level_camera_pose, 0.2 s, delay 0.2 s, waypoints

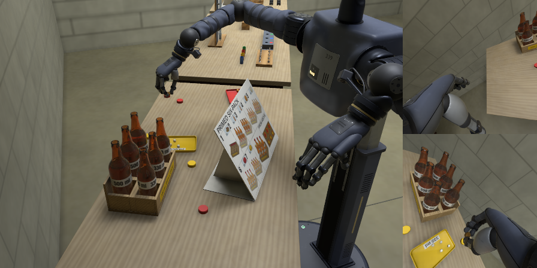R -140 652 1317, 0 100 0, -90 0 -44, 7, tips 15 36 124, 24 58 125, 6 58 124, -10 43 56, -22 42 50. L 248 503 627, 0 100 0, 94 0 34, 96, tips 15 12 123, 21 -106 124, 4 -106 125, -13 -107 122, -28 -104 102. Base. Camera 903, -1 54 84, 100 2 0
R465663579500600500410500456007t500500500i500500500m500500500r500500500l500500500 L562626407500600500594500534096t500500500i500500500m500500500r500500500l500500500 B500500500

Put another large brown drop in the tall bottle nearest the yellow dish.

R456658567499600500409500458000t501509497i499495498m500496498
